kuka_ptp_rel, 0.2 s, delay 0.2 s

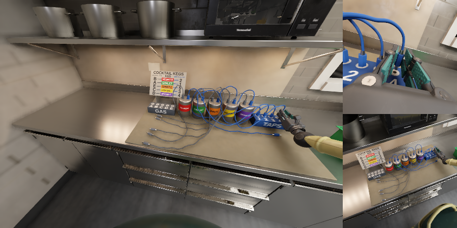R joints 119 74 33 91 -53 36 156, 881 -688 123, 100 -8 6, -8 -100 -2, 19. Torso joints 660. Base. Camera 137 2 604, 80 11 -60, 13 -99 -1

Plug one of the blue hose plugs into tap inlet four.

PTP_REL {A1 -0.18, A2 -0.25, A3 0.06, A4 -0.23, A5 0.05, A6 0.05, A7 0.20}
GRIP(0.3)
